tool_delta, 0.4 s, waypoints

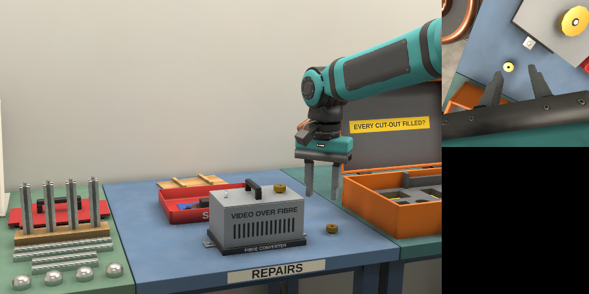R 214 360 1124, 0 100 0, -90 0 44, 44. Camera 454, 0 23 97, 100 0 0

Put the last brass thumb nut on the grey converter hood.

R483479550500499415500
